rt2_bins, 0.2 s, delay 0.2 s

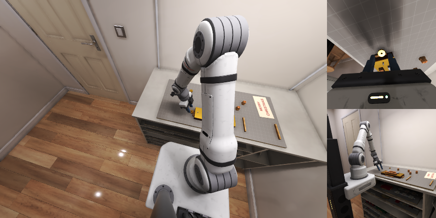R 449 94 914, 1 -46 -89, 98 -17 10, 38. Base. Camera -9 168 1574, 52 14 -84, 26 -97 0

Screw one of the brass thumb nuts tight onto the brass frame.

0 128 127 126 128 128 128 167 128 128 128
